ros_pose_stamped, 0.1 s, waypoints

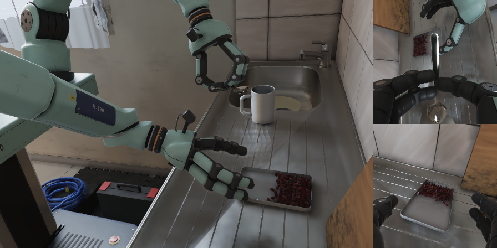R 765 -64 62, 92 14 -37, 19 -98 11, 136, tips 0 -80 177, 15 78 178, -15 78 178. L 712 104 179, 42 -37 -83, -88 4 -47, 0, tips 0 13 159, 15 -8 160, -15 -8 160. Camera 865 -605 469, -32 82 -47, 94 31 -11
right_pose: {position: {x: 0.7650, y: -0.0644, z: 0.0617}, orientation: {x: -0.822, y: -0.108, z: -0.559, w: 0.009}}
right_gripper: {position: 0.1361}
right_thumb: {thumb_x: 0.0000, thumb_y: -0.0802, thumb_z: 0.1769}
right_index: {index_x: 0.0152, index_y: 0.0784, index_z: 0.1783}
right_middle: {middle_x: -0.0152, middle_y: 0.0784, middle_z: 0.1783}
left_pose: {position: {x: 0.7117, y: 0.1040, z: 0.1790}, orientation: {x: -0.630, y: 0.719, z: -0.291, w: 0.038}}
left_gripper: {position: 0.0000}
left_thumb: {thumb_x: 0.0000, thumb_y: 0.0133, thumb_z: 0.1587}
left_index: {index_x: 0.0152, index_y: -0.0083, index_z: 0.1603}
left_middle: {middle_x: -0.0152, middle_y: -0.0078, middle_z: 0.1598}

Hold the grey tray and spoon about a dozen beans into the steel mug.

right_pose: {position: {x: 0.7684, y: -0.0537, z: 0.0550}, orientation: {x: -0.822, y: -0.105, z: -0.560, w: 0.009}}
right_gripper: {position: 0.1357}
right_index: {index_x: 0.0152, index_y: 0.0781, index_z: 0.1783}
right_middle: {middle_x: -0.0152, middle_y: 0.0781, middle_z: 0.1784}
left_pose: {position: {x: 0.7116, y: 0.1040, z: 0.1798}, orientation: {x: -0.630, y: 0.719, z: -0.291, w: 0.038}}
left_gripper: {position: 0.0005}
left_thumb: {thumb_x: 0.0000, thumb_y: 0.0115, thumb_z: 0.1579}
left_index: {index_x: 0.0152, index_y: -0.0075, index_z: 0.1604}
left_middle: {middle_x: -0.0152, middle_y: -0.0056, middle_z: 0.1584}
